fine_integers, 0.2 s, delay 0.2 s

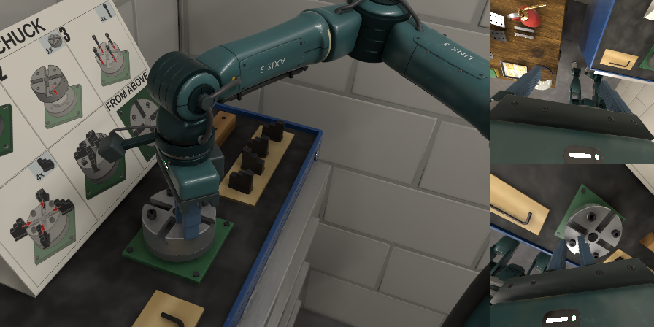R 469 -128 78, 0 0 -100, 72 -69 0, 22. L 435 259 286, 0 0 -100, 0 -100 0, 110. Base. Camera 245 276 552, 27 -73 -63, -92 -38 6
46914,-12828,7755,-28880,-12305,7,2242,43511,25896,28552,-31415,-6,-12,11000,0,0,0

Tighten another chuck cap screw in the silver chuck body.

46918,-12818,7761,-28873,-12323,5,43,43509,25899,28545,-31415,-6,-9,11000,0,-2,0
